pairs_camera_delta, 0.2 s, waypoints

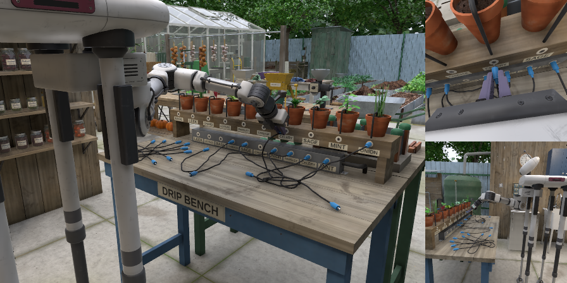R 267 -40 1283, 49 53 69, 74 16 -65, 11. Base. Camera 438, -1 -97 -26

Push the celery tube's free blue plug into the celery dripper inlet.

position x=+7 y=-2 z=+7 rotation rx=+1.1 ry=+0.0 rz=-0.7 grip=-10 | base forward=+0 left=+0 turn_left=+0.0
